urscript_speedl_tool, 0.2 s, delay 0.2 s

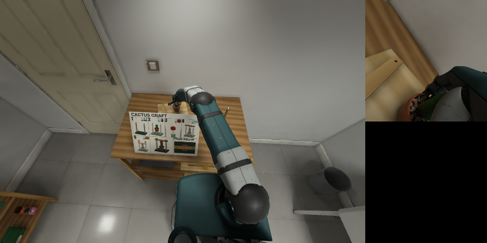R -49 860 720, 2 100 -7, -30 7 95, 52, tips 15 13 125, 21 80 125, 4 80 125. Base. Head 3 56. Camera 925, 0 83 55, 100 0 0

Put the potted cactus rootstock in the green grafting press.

speedl(in_tool([-0.121, -0.076, -0.157, -0.04, 0.06, 0.21]), a=5)
rq_move(157)
set_thumb([0.000, 0.000, 0.000])
set_index([0.000, 0.000, 0.000])
set_middle([0.000, 0.000, 0.000])
set_base([0.000, 0.000, 0.00])
set_head([0.00, 0.00])
